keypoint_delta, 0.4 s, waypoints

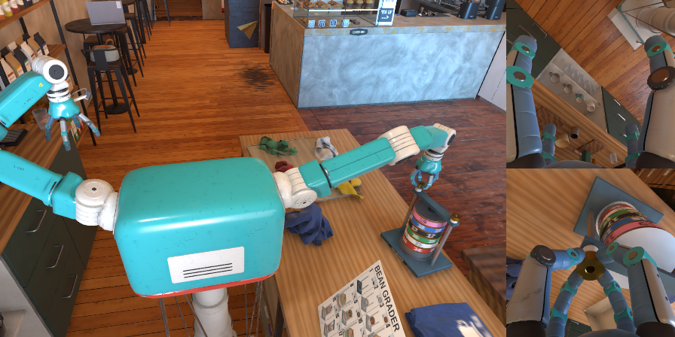R 652 784 995, -1 100 1, -1 1 -100, 20, tips 0 -17 121, 16 0 121, 0 17 121, -17 0 121. L -564 551 924, 0 100 0, 98 0 20, 126, tips 0 73 123, 73 0 123, 0 -73 123, -73 0 123. Base. Camera 1073, 1 59 81, 100 -2 0

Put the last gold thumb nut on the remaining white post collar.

R500505500500501486500501515t500525483i466501475m499467475r534501475 L500500500500500499500500500 B500500500
